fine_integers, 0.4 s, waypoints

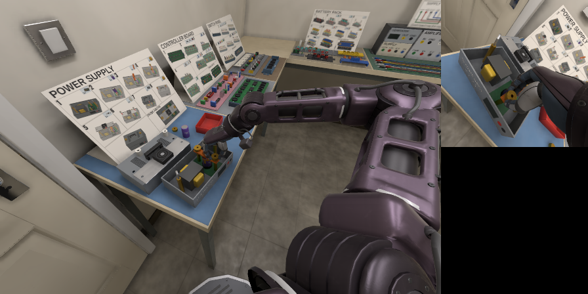R 429 -208 84, -1 0 -100, 67 74 -1, 17, tips 13 24 105, 20 53 106, 6 54 105, -8 34 48, -18 35 43. Base. Head -31 46. Camera 119 -44 483, 60 -36 -72, -51 -86 0
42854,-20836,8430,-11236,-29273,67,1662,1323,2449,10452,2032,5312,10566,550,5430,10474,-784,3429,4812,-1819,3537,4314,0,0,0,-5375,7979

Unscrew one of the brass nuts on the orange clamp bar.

42806,-20813,8391,2019,-31312,70,215,1348,3855,10024,1899,4560,10349,531,4965,10264,-789,3441,4806,-1786,3453,4356,10,-16,5,-5368,7980
